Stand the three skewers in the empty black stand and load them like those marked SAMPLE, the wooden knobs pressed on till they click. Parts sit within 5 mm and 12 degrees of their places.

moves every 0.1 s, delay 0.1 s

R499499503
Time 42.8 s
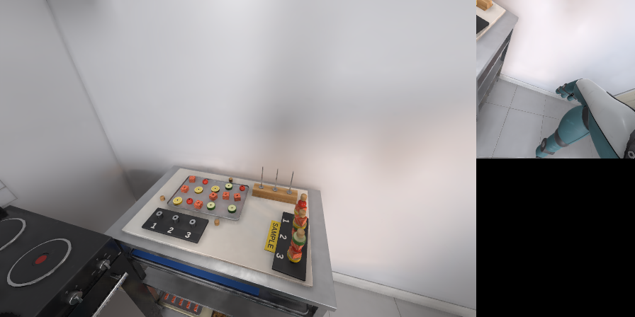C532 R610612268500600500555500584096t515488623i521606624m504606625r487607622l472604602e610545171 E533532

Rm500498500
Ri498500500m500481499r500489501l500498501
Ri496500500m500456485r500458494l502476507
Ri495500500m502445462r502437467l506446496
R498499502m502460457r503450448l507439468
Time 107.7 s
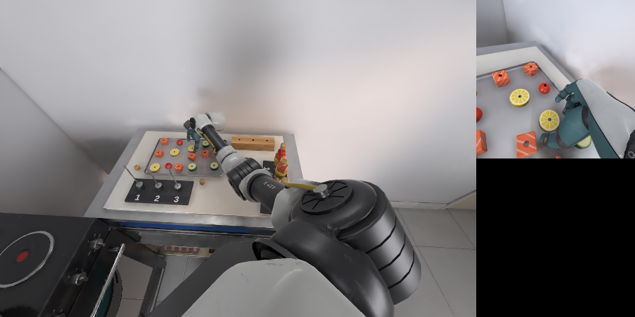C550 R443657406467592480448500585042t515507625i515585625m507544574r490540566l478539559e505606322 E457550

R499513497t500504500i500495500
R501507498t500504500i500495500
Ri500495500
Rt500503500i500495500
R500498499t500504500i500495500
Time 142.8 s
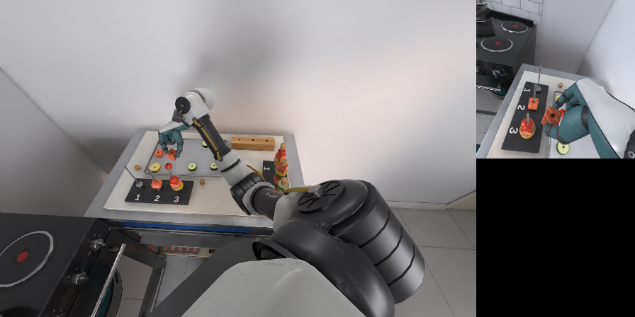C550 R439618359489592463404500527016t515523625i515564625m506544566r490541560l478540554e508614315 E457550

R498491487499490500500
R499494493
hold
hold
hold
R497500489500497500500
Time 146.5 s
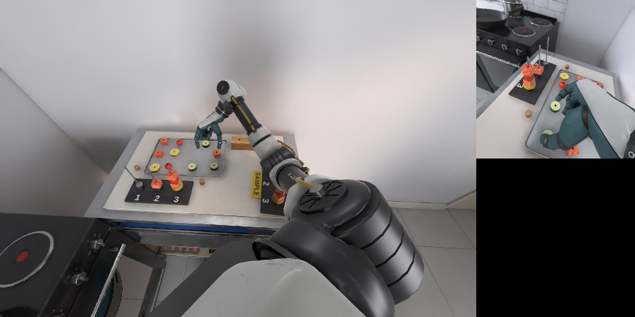C550 R472628378498590456400500504045t515506624i515589625m506544574r490540566l478540558e529603330 E457550

R559512512502506500500l501499501
R559513508502506499500
R559514505502506499500
R558515504502507499500
R558516503503507500500
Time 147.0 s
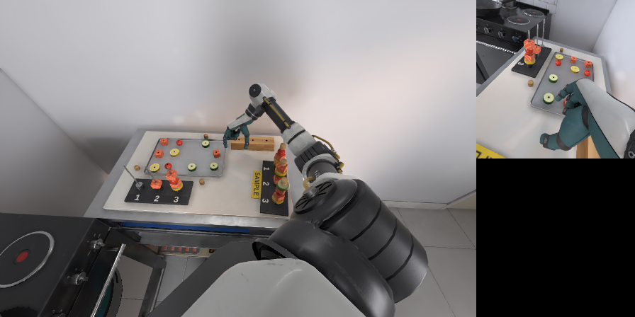C550 R499635383495591458401500513045t515506624i515589625m506544574r490540566l479539560e554597329 E457550

R556515503503507500500
R547512502502506500500
R535508502502504499500
R519504500501502499500
hold
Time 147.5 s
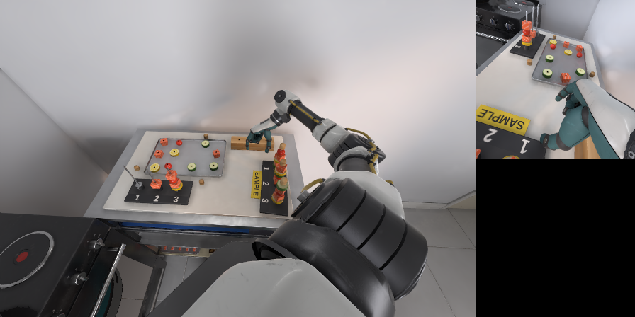C550 R521642385491592462402500522045t515506624i515589625m506544574r490540566l479539560e573586325 E457550

hold
R499498499
hold
B500500503
B500500514
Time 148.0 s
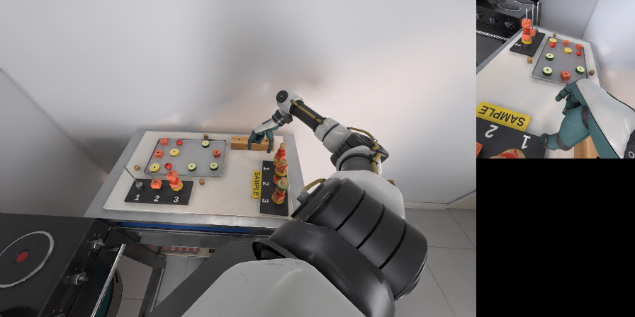C550 R522642385492592462403500522045t515506624i515589625m506544574r490540566l479539560e574585325 E457550

B500500529
B500500545
B500500557
B500500567
B501501574
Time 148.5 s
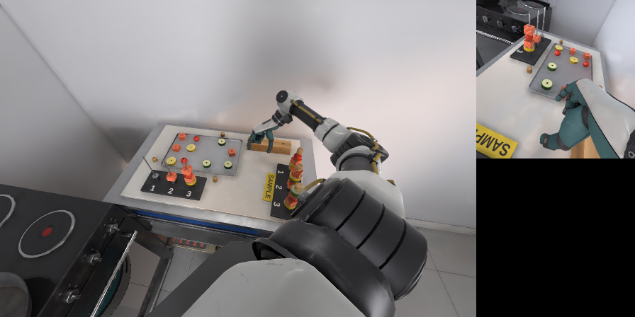C550 R522642385492592462403500522045t515506624i515589625m506544574r490540566l479539560e576585323 E457550

B501501577
B500501576
B500500571
B500500564
B500500554
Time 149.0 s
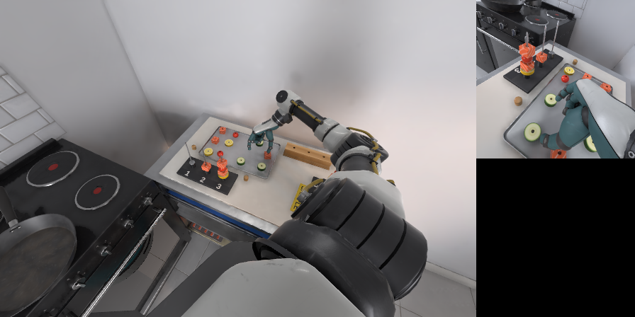C550 R522642385492592462402500522045t515506624i515589625m506544574r490540566l479539560e576585323 E457550

B500500541
B500500525
hold
hold
hold
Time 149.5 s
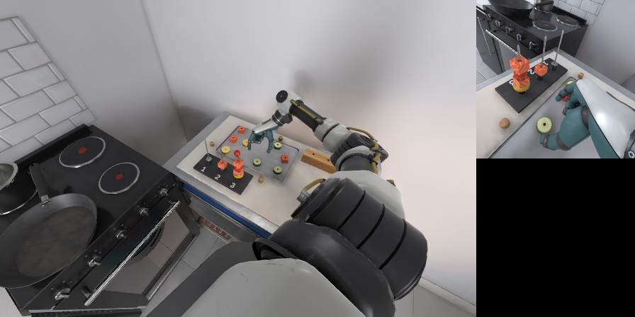C550 R522642385492592462402500522045t515506624i515589625m506544574r490540566l479539560e574585325 E457550

hold
hold
hold
R498508499
R497517500
R496523500500499500500
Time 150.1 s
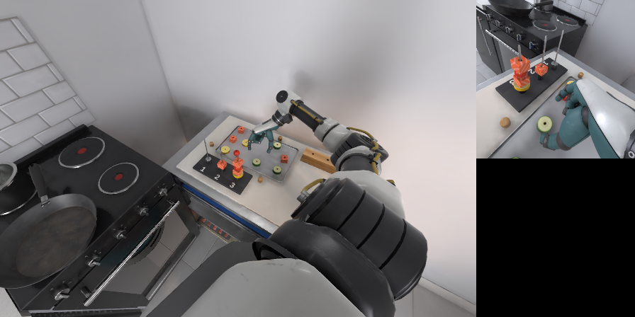C550 R522643385492592462403500522045t515506624i515589625m506544574r490540566l479539560e574585325 E457550

R497521500
R497513499500499500500
hold
hold
hold
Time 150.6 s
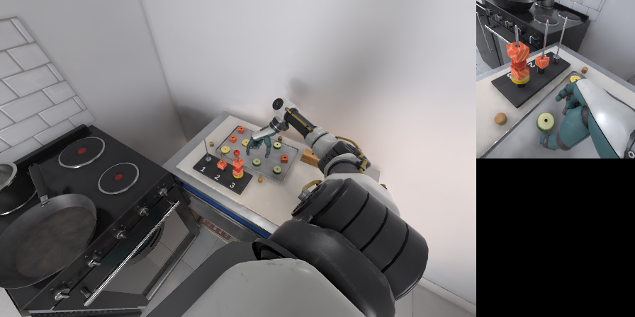C550 R521651385492592462402500521045t515506624i515589625m506544574r490540566l479539560e568592325 E457550

R500505496t500506500i500495500
R500512494
R500518492t500506500i500495500
R499518494t500505500i500495500
R499516496i500495500
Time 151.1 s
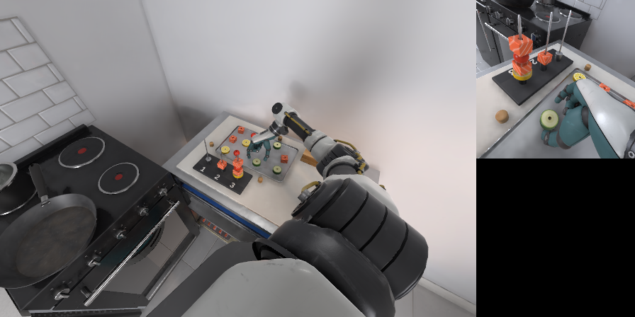C550 R521656384492592462402500521037t515512624i515583625m506544574r490540566l479539560e567594324 E457550

R499513498t500503500i500495500
R499507499500500500500t500503500i500495500
Rt500504500i500495500
Ri500495500
Rt500504500i500495500
